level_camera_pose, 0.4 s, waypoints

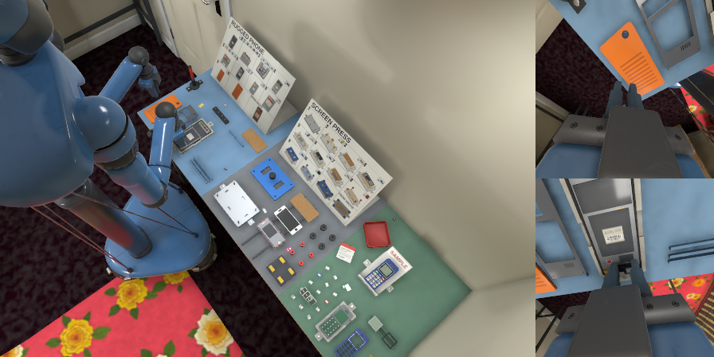R -376 1372 772, 1 100 -1, 62 -1 -78, 23. L -491 1316 985, 0 100 0, -15 0 -99, 13. Base. Camera 1407, 0 92 40, 100 0 0
R406843443501600499562499422023 L377829496500600500485500401013 B500500500

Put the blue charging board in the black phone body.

R406844443501600499562499422022
